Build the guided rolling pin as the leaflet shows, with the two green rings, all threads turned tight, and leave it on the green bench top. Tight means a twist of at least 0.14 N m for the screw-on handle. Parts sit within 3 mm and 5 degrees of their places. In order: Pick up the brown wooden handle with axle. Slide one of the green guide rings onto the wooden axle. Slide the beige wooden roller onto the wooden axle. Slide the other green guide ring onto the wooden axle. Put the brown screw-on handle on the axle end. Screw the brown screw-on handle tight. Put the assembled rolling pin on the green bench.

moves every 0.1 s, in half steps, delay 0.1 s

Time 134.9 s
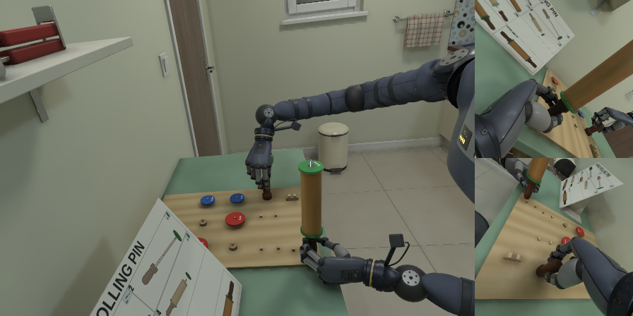C527 R507642473500600500463500407020t515527625i524562626m507563626r490540566l479539559e589592512 L530644402458506591591502542018t516472624i524439625m507438625r490457556l478458550e641639330

Rt501514497i499492499m499498498r500500497l500500498
Rt501515497m499497498
Ri499492498r500500497l501500497
R500496500m500495498r500500497
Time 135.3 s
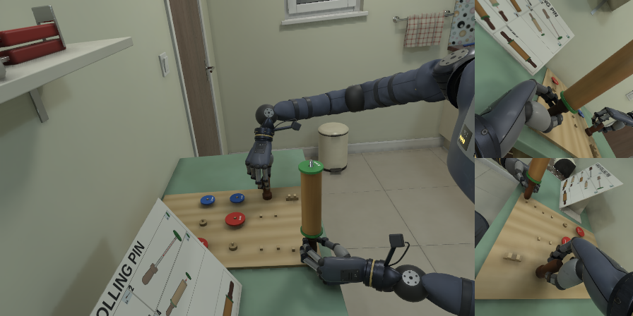C527 R507642473500600500463500407018t514529624i524562626m506563625r490540564l479539558e589592512 L530644402458506591591502542018t516472624i524439625m507438625r490457556l478458550e641639330

R500488500l501500498
R500476496500498500500i498491497r500500497l500500498
R501466491500496500500t502513497r500500497l500500498
R505452479500488500500l500500498
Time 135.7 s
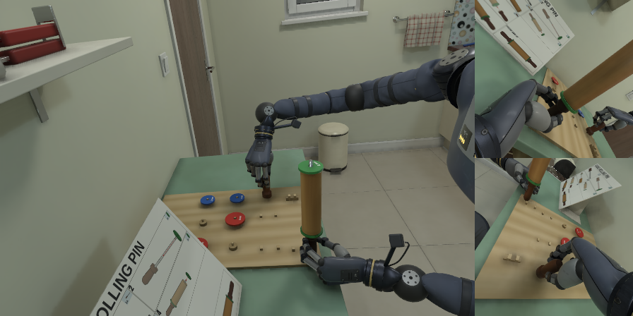C527 R507640473500600500464500407018t514529625i524562626m506563625r491540561l479539555e589591512 L530644402458506591591502542018t516472624i524439625m507438625r490457556l478458550e641639330

R508440465500480500500t502514496r499501497l500500498
R510430449500472500500l500501498
R512426437500466500500t502515496i499491497m500495498
R513424435500464500500r500501499l500501499
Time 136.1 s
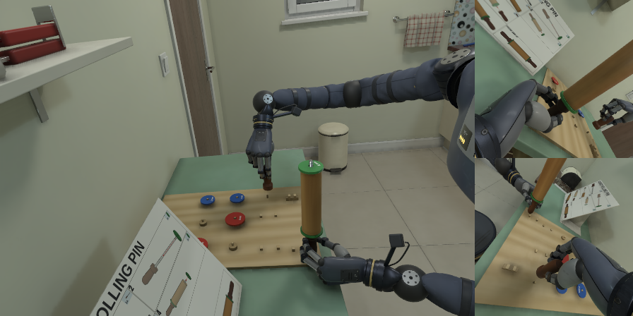C527 R509627466500600500477500403018t514529625i524561626m506563625r490540558l479540553e586588511 L530644402458506591591502542018t516472624i524439625m507438625r490457556l478458550e641639330

R513422435500462500500t503515496i498490497l500501499e455468477
R513422433499462498500t503516496m500494498r500501499
R515424432501464497500r500501499l500501499
R515424432500464500500r500502499
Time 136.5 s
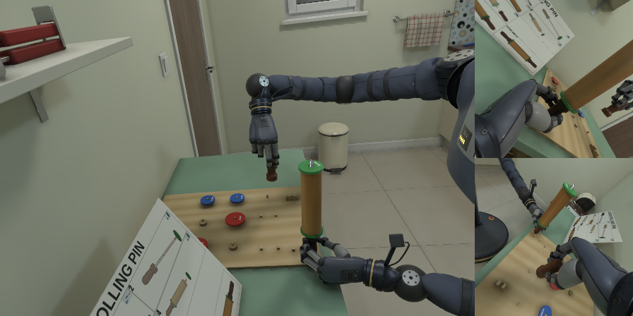C527 R512610451500600500505500400018t514529625i524561626m506563625r490541557l478541551e576581506 L530644402458506591591502542018t516472624i524439625m507438625r490457556l478458550e641639330

R513422435500462500500i498489496
R513422435499462498500 Lt500482495m499508497
R515424434499462498500
R515424432500462500500e455448444
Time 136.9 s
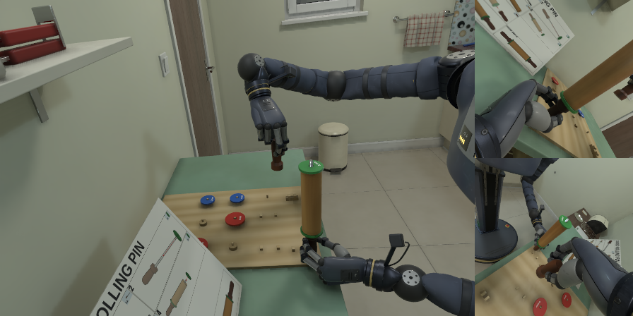C527 R515593437500600500533500406017t515529625i524561626m506562625r490543556l478542551e565574496 L530644402458506591591502542018t516472624i524439625m507438625r490457556l478458550e641639330

R515424432500464500500e461430449
R515428434500464500500e470416449
R515434434500466500500e475422445
R513448433500468500500e476436438
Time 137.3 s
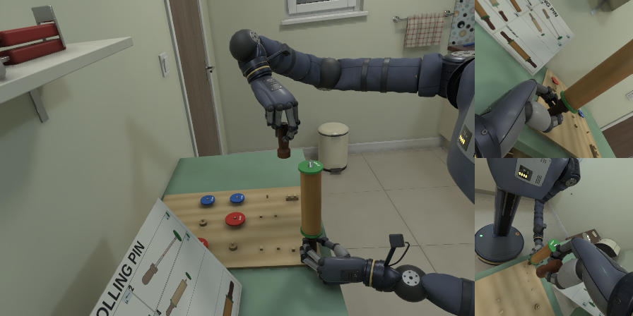C527 R519579424500600500555500417017t514529625i524561626m506562625r490543556l478542551e557560484 L530644402458506591591502542018t516472624i524439625m507438625r490457556l478458550e641639330

R513464433500472500500e481450441
R513482439500478500500e488462451
R513494450500482500500e491478461
R508500465500488500500e493492471
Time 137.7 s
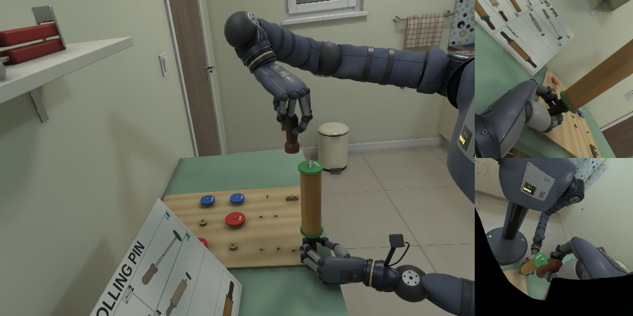C527 R522568408500600500574500433017t514529625i524561626m506562625r490543556l478542551e553548472 L530644402458506591591502542018t516472624i524439625m506438625r490457556l478458550e641639330

R504502477500494500500
hold
R501500497498498501500
hold
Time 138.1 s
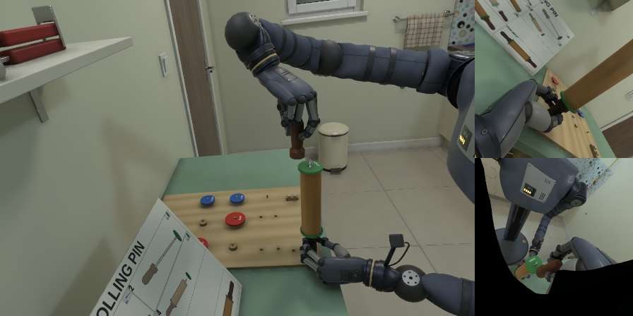C527 R524569402500600501578501437017t514529625i524561626m506562625r490543556l478542551e552547467 L530644402458506591591502542018t516472624i524439625m506438625r490457556l478458550e641639330

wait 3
Lt498483495
hold
hold
R498500501500504500500
R499500503500508500500
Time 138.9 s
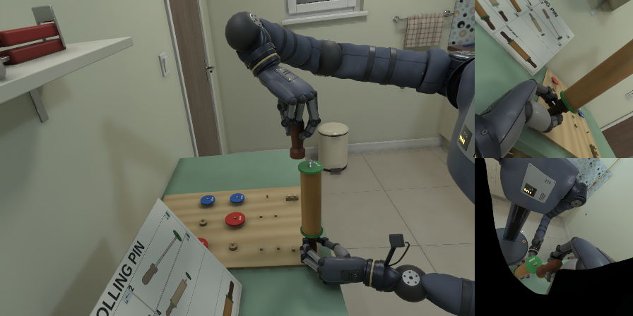C527 R524568402499600500578500438017t514529625i524561626m506562625r490543556l478542551e552547468 L530644402458506591591502542018t516472624i524439625m506438625r490457556l478458550e641639330

R499500503500516500500
R500500504500522500500
R500500506499526498500
R500500506499530498500
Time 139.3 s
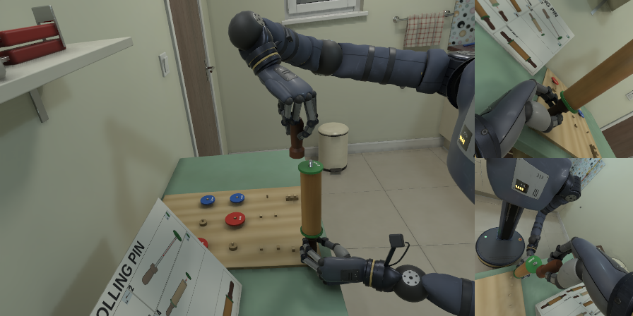C527 R523568403499600500569501428017t514529625i524561626m506562625r490543556l478542551e553548471 L530644402458506591591502542018t516472624i524439625m506438625r490457556l478458550e641639330

R500500506500532500500
R500500506500530500500e516494535
R500500506500528500500
R500498504500524500500
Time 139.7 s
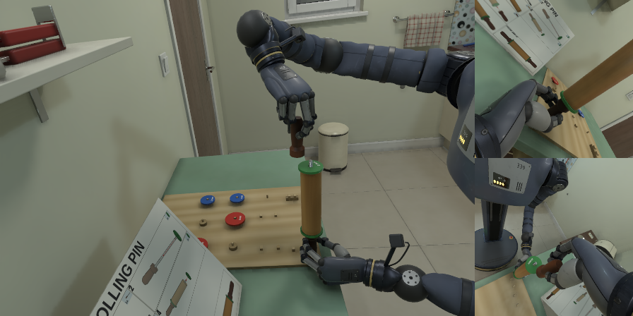C527 R524569404500600500551500414017t514529625i524561626m506562625r490543556l478542551e555548478 L530644402458506591591502542018t516472624i524439625m506438625r490457556l478458550e641639330

R499500503500518500500
R499500503500510500500
R501500502500504500500t504516495i498488496m500495498
R500500500500502500500
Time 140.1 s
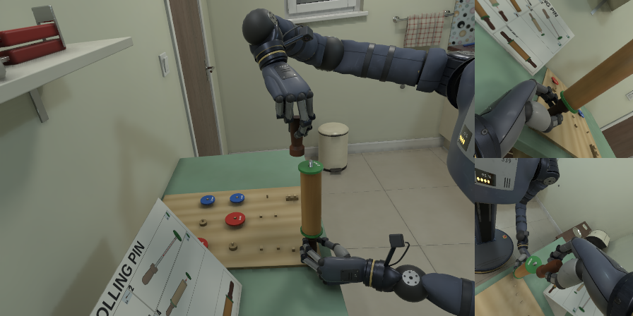C527 R524568405500600500541500409017t515529625i524561626m506562625r490543556l478542551e557547482 L530644402458506591591502542018t516472624i524439625m506438625r490457556l478458550e641639330

hold
hold
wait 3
R506502498
R511502496
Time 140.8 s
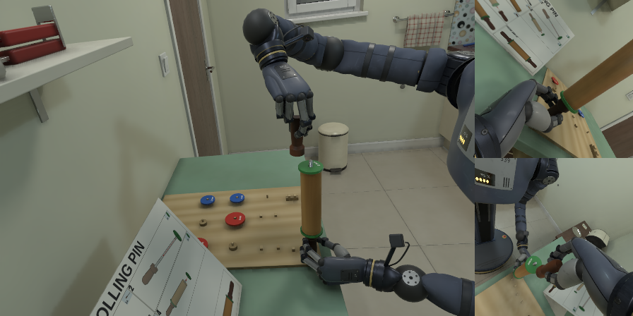C527 R524568405500600500540500408017t515529625i524561626m507562625r490543556l478542551e557547482 L530644402458506591591502542018t516472624i524439625m506438625r490457556l478458550e641639330

R517504494499500498500
R522508491499500496500
R522510491
R519510493499500498500
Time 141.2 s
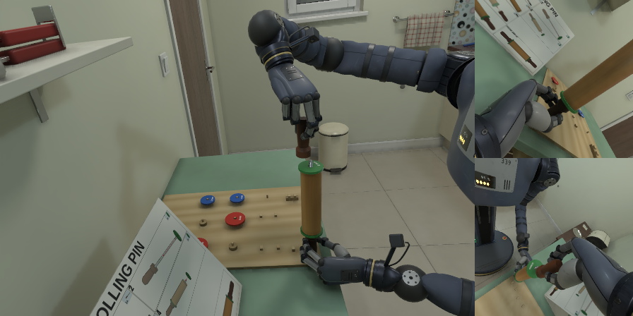C527 R527570404501600500540500408017t515529625i524561626m507562625r490543556l478542551e558548483 L530644402458506591591502542018t516472624i524439625m506438625r490457556l478458550e641639330

R509508496
R504510499
R500510500
R500510500
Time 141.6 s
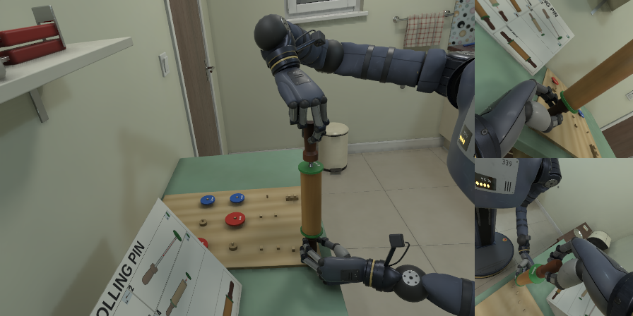C527 R530572403502600500540499408017t515529625i524561626m507562625r490543556l478542551e558550484 L530644402458506591591502542018t516472624i524439625m506438625r490457556l478458550e641639330

R500508500
R500506500t502516496m499496499
hold
hold
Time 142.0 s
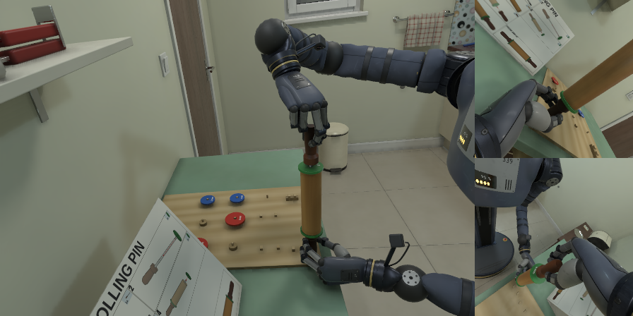C527 R530573403502600500540499408017t515529625i524561626m507562625r490543556l478542551e558551485 L530644402458506591591502542018t516472624i524439625m506438625r490457556l478458550e641639330

hold
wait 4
R498502501
R498504501498500501500
R500506500
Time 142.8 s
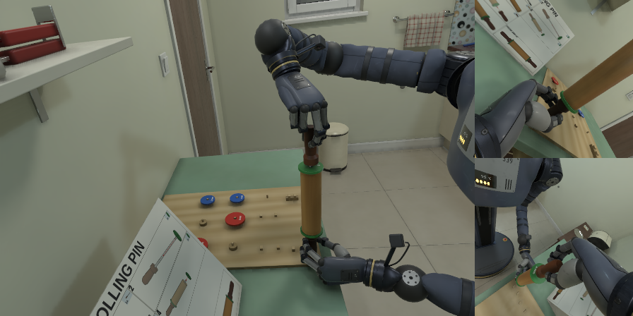C527 R530574403502600500540499408017t515529625i524561626m506562625r490543556l478542551e558551485 L530644402458506591591502542018t516472624i524439625m506438625r490457556l478458550e641639330

R500506500e505498507
R500504500
R500504500500504500500
R498506501500522500500
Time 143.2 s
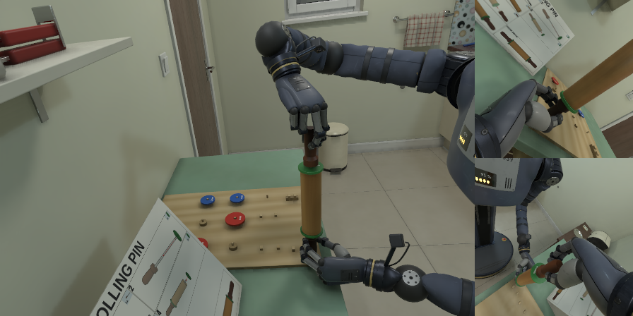C527 R530574403501600499540498408017t515529625i524561626m506562625r490543556l478542551e559551486 L530644402458506591591502542018t516472624i524439625m506438625r490457556l478458550e641639330

R499506503500548500500
R499504503502578499500e540474553
R499504503501598497500
R500504500499600498500t505516496e551438543
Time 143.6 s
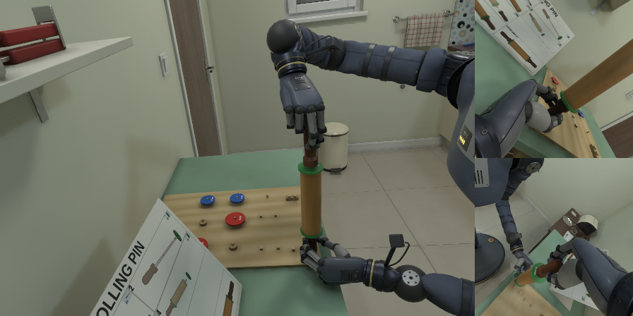C527 R530574403501600499507499400017t513529625i524561626m506562625r490543556l478542551e563548492 L530644402458506591591502542018t516472624i524439625m506438625r490457556l478458550e641639330

R500504500500596500500
R500504500502594499500
R499504498501594497500e524424484
R499504498501594497500
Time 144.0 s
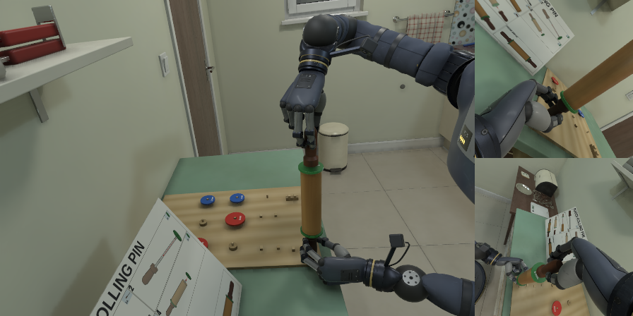C527 R530575403501600499439500421017t514529625i524561626m506562625r490543556l478542551e572534498 L530644402458506591591502542018t516472624i524439625m506438625r490457556l478458550e641639330

R500504500502596499500
R500504500502600499500
R497504499502606499500e491428409 Lt497482495i499507498
R497504499504610499500
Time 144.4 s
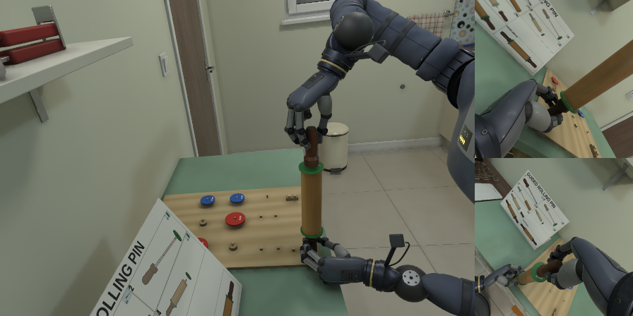C527 R531575403502600498402501480017t514529625i524561626m506562625r490543556l478542551e573519488 L530644402458506591591502542018t516472624i524439625m506438625r490457556l478458550e641639330

R500504500503612497500e487450387
R500504500503608497500
R500504500504588499500e494476408
R500504500504564499500t505512497i498492497m500497499e501480431
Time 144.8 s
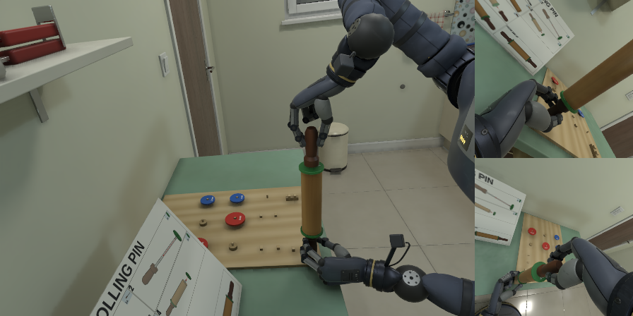C527 R530575403501600497418503558017t514529625i524560626m506562625r490543556l478542551e571508466 L530644402458506591591502542018t516472624i525438625m506438625r490457556l478458550e641639330

R500504500501536497500t502504499i499497499m500499499
R498504501502514499500t500499500i500501500m500501500
R498504501503504501500t500498500i500502500m500502500
R497502499503498503500t500497500i500503500m500504500
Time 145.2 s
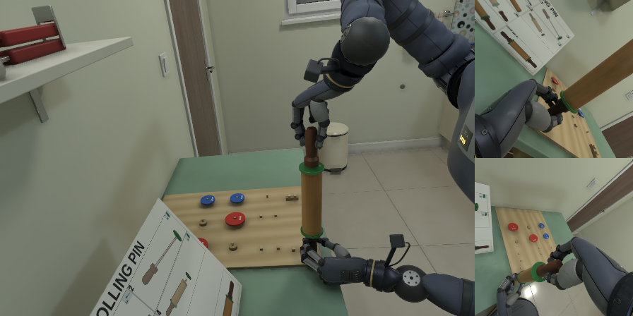C527 R530575403501600498439502580019t514528625i524561626m506562625r490543556l478542551e571505457 L530644402458506591591502542018t516472624i525438625m506438625r490457556l478458550e641639330

R497500499503476501500t500496500i500504500m500504500
R500500500502452499500t500496500i500508500m500506500r500498504l500498504
R501502502500424500500t501498500i500506500m500504500r500499504l500499503e511508568
R499500503500402500500r500498507l501498506
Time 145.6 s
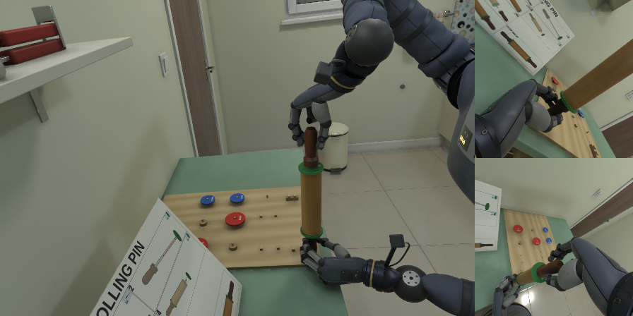C527 R530575403500600500431500572027t514524625i524565626m506567625r490543556l478542551e572506460 L530644402458505591591502542018t516472624i525438625m506438625r490457556l478458550e641639330

R499500503500392500500t501501500r500499504l501500503
R500500500499390498500r500500503l500500503e510550610
R500500500499392498500r500500502l500500502
R498500501500396500500
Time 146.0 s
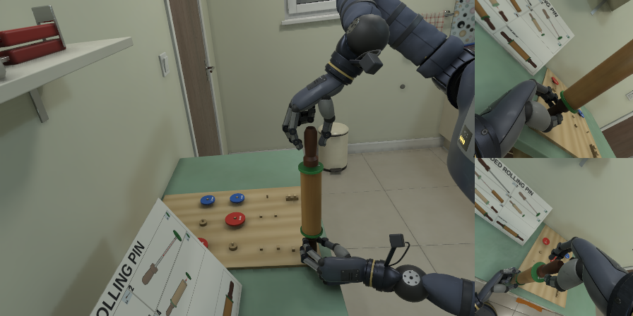C527 R530575403500600501400500507032t515523625i524570626m506570625r490541563l479540557e574513481 L530644402458506591591502542018t516472624i525438625m506438625r490457556l478458550e641639330

R498502501498402501500r500500502e502570568
R497500499497406499500r500500502l500500501e491578549
R497500499499406498500e470606533
R498500501499404498500r500499501e450634509
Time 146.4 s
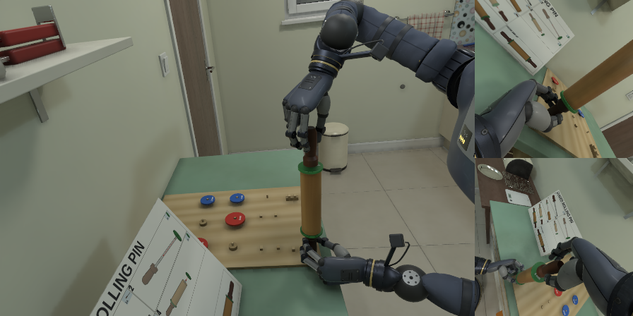C527 R530575403500600501429500430031t515524625i524570626m506570625r490541565l478540559e573528496 L530644402458506591591502542018t516471624i525438625m506438625r490457556l478458550e641639330

R496502501499400498500l501499501e443630481
R496504501499394498500
R499502498500396500500t500507499i500494499m500495500
R501500497500416500500i500494499
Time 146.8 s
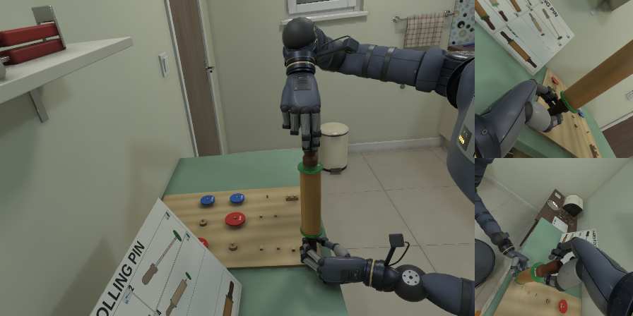C527 R530575403500600501496501400031t515524625i524570626m506570625r490540566l479539560e563553493 L530644402458506591591502542018t516471624i525438625m506438625r490457556l478458550e641639330

R501500497500442500500i500495500
R500500500500470500500t500504500i500496500m500495500
Rt500498500i500501500
R498500501502500499500t500500499i499500500m501500500
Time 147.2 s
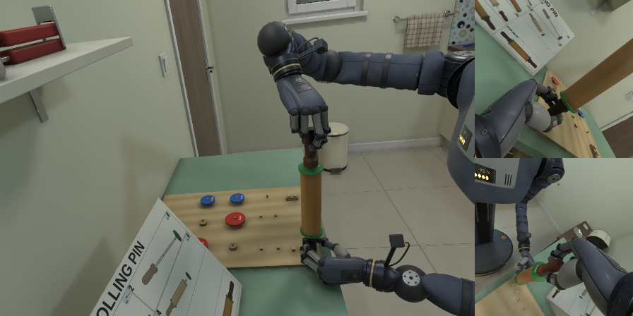C527 R530575403499600500539500408021t515529624i524565625m506565625r490540566l479539560e557557484 L530644402458506591591502542018t516471624i525438625m506438625r490457556l478458550e641639330

Rt500507498i499497499m500499499r500500499l500500499 Lt498483494i498508497
Rt501514497i499494499m500497498r500500497l500500497
R500500500m500496498l501500497
Ri499494498m500495498r500500497
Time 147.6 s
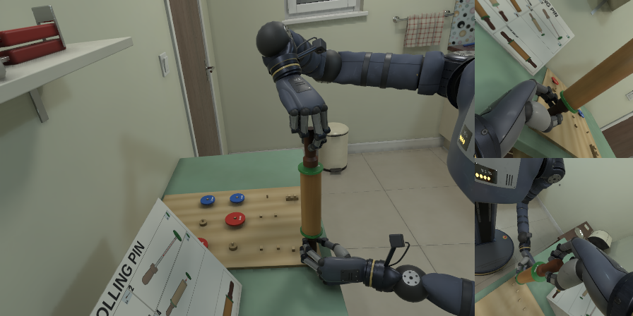C527 R530575403500600500541501409019t515530624i524564625m506564625r490540565l479539559e557556484 L530644402458506591591502542018t516471624i524438625m506438625r490457556l478458550e641639330

Ri499493498m500494498r500500497l501501497
R500500500500508500500
R500500500500528500500r500500497l500500498
R498500501500554500500r500500497l500500498
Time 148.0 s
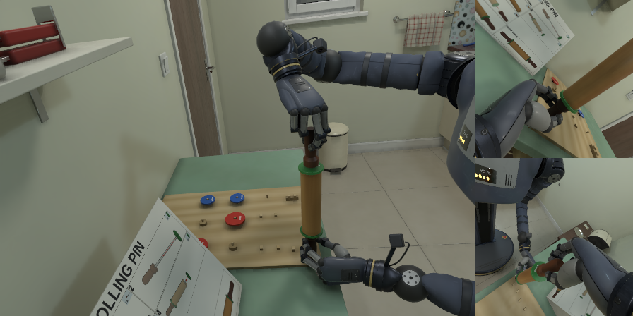C527 R530575403500600501538501408018t515531624i524564625m506564625r491540561l480540555e557556484 L530644402458506591591502542018t516472624i524438625m506438625r490457556l478458550e641639330

R498500501500582500500e535474553
R500500500498600501500t502512497r499501497l500501498
R502500499498604501500t503513496i499493498
R500500500498602501500l500501499
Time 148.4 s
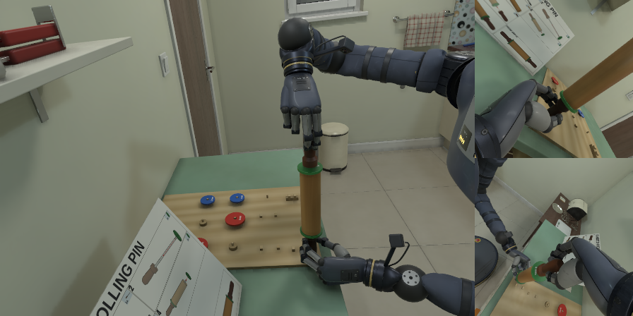C527 R530575403500600501483501401018t514531624i524564625m506564625r491540558l479540553e564551494 L530644402458506591591502542018t516471624i524438625m506438625r490457556l478458550e641639330

R499500498498600501500r500501499l500501499
R499500498500600500500m499493497e508432482
R499500498500604500500
R499500498500608500500r500502499
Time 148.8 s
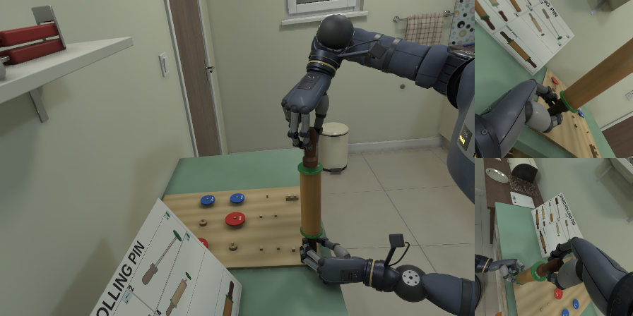C527 R530575403500600500426500433018t514531624i524563625m506564625r490541557l478541551e568539495 L530644402458506591591502542018t516471624i524438625m506438625r490457556l478458550e641639330

R499500498500610500500
R497500499501612502500e478438404
R497500499503612501500m500495498e485436394
R499500498502610499500e499430391
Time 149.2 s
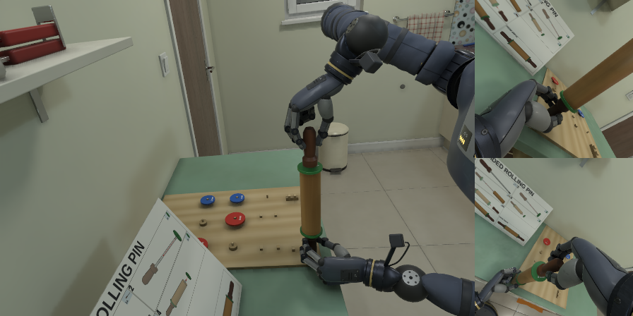C527 R530575403500600500401500517017t514531624i524563625m505563625r490543556l478541551e564525480 L530644402458506591591502542018t516471624i524438625m506438625r490457556l478458550e641639330

R501498497502594499500e511436406
R502498499500570500500t503511497i499494498e513454428
R500498500500540500500t501505499i499497499m500498499
R499498503500516500500t500499500i500501500m500501500
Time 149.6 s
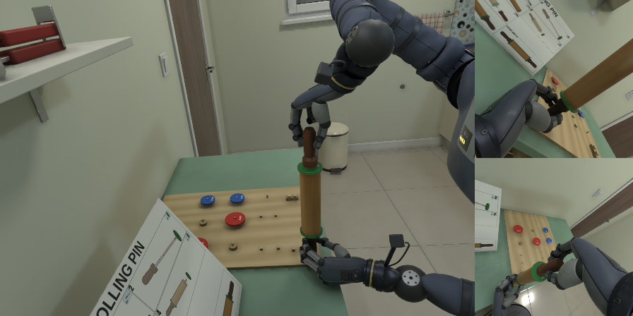C527 R530575403499600500434499575017t515531624i524564625m505564625r490543556l478541551e566513461 L530644402458505591591502542018t516471624i524438625m506438625r490457556l478458550e641639330

Rt500498500i500502500m500502500e503494492
R500500500t500497500i500503500m500503500 Lt498484495m499510496
R499500498502482499500t500496500i500504500m500504500
R499500498501458497500i500503500m500503500
